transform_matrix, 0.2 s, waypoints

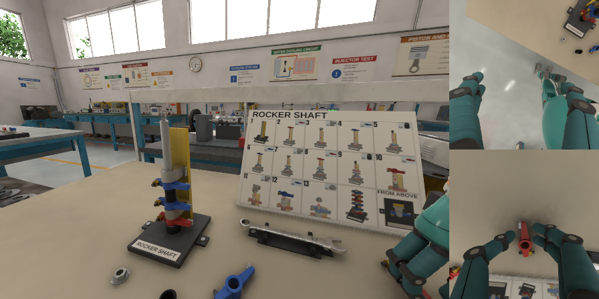R 406 -268 29, 8 -1 -100, 3 100 0, 27, tips 0 -23 145, 12 22 147, -12 22 147. L 271 381 343, 0 1 -100, 16 -99 -1, 126, tips 0 75 145, 12 -74 147, -12 -74 147. Base. Head 5 15. Camera 201 8 282, 96 8 -26, 9 -100 0
right matrix: -0.996 0.027 0.080 0.406 0.027 1.000 -0.007 -0.268 -0.080 -0.004 -0.997 0.029; gripper: 0.027; thumb: 0.000 -0.023 0.145; index: 0.012 0.022 0.147; middle: -0.012 0.022 0.147
left matrix: 0.987 0.160 -0.001 0.271 0.160 -0.987 0.011 0.381 0.001 -0.011 -1.000 0.343; gripper: 0.126; thumb: 0.000 0.075 0.145; index: 0.012 -0.074 0.147; middle: -0.012 -0.074 0.147
base: 0.000 0.000 0.000
head: 0.086 0.260

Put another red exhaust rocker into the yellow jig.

right matrix: -0.996 0.030 0.081 0.406 0.029 1.000 -0.007 -0.268 -0.081 -0.004 -0.997 0.019; gripper: 0.018; thumb: 0.000 -0.020 0.144; index: 0.012 0.019 0.146; middle: -0.012 0.019 0.146
left matrix: 0.987 0.160 -0.001 0.271 0.160 -0.987 0.011 0.381 0.001 -0.011 -1.000 0.344
